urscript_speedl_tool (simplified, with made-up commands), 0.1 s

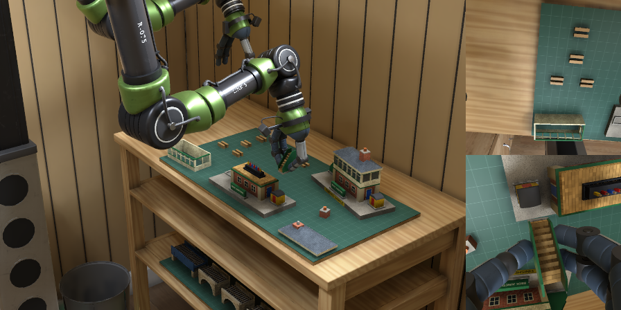R 116 738 1485, -6 97 23, -55 -22 80, 15, tips 0 -16 145, 12 16 146, -12 16 146. L 2 646 1889, 0 100 0, 59 0 -81, 126, tips 0 75 145, 12 -73 147, -12 -73 147. Base. Camera 862, -1 44 90, 100 1 0

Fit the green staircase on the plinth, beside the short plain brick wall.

right: speedl(in_tool([0.054, 0.124, 0.004, -0.31, -0.62, 1.02]), a=5)
right: rq_move(255)
right: set_thumb([0.000, 0.000, 0.000])
right: set_index([0.000, 0.000, 0.000])
right: set_middle([0.000, 0.000, 0.000])
left: speedl(in_tool([0.000, 0.000, 0.000, 0.00, 0.00, 0.00]), a=5)
left: rq_move(0)
left: set_thumb([0.000, 0.000, 0.000])
left: set_index([0.000, 0.000, 0.000])
left: set_middle([0.000, 0.000, 0.000])
set_base([0.000, 0.000, 0.00])
